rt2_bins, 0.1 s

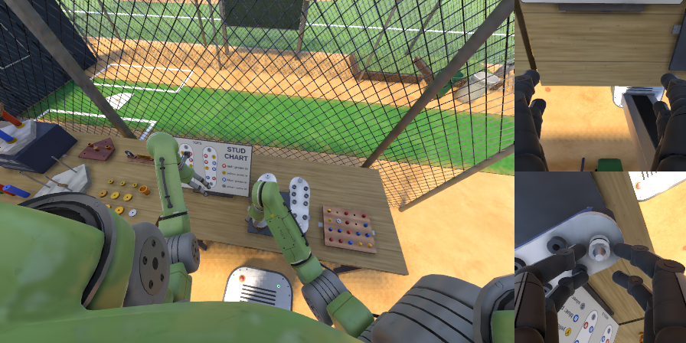R 359 60 192, 6 12 -99, -90 44 0, 28, tips 18 -22 147, 18 22 147, -18 22 146, -18 -22 147. L 397 352 285, 0 0 -100, 0 -100 0, 126, tips 18 74 147, 18 -74 147, -18 -74 147, -18 74 147. Base. Camera 103 14 914, 56 10 -83, 18 -98 0

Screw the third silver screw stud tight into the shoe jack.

0 125 128 128 128 128 173 199 128 128 128 128 128 128 128 128 128 128 128 128 128 128 128 128 128 128 0 128 128 128 128 128 128 128 128 128 128 128 128 128 128 128
